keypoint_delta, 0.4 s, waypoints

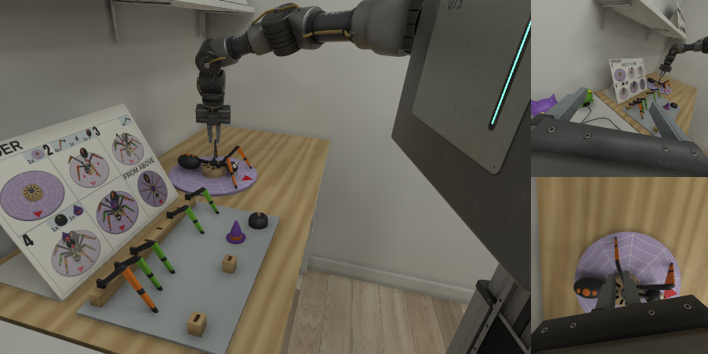R -158 373 1042, -2 98 21, 100 0 8, 14. L -223 179 86, -45 15 88, 90 4 44, 110. Base. Camera 485, 2 44 90, 100 -5 0

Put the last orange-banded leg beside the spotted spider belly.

R487494365490500484486500503 L500500500 B500500500
